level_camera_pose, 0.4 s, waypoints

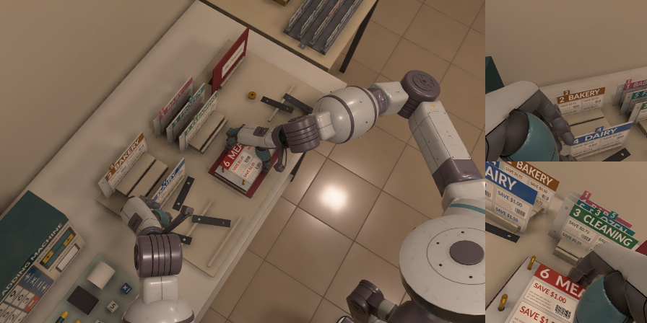R 133 1353 630, -5 100 -6, -84 -1 55, 105, tips 21 -6 153, 29 120 155, 6 119 155. L -101 1177 389, 31 89 34, 85 -9 -52, 16, tips 21 -40 153, 30 -76 154, 5 -76 155. Base. Camera 1386, 8 91 41, 100 -9 0
R533838407495600494416499555105t500500500i500500500m500500500 L475794347531589534585491448016t500500500i500500500m500500500 B500500500

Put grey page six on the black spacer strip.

R533839408495600494416499554107t499499500i500501500m501501500 L475796362531589534585491448016
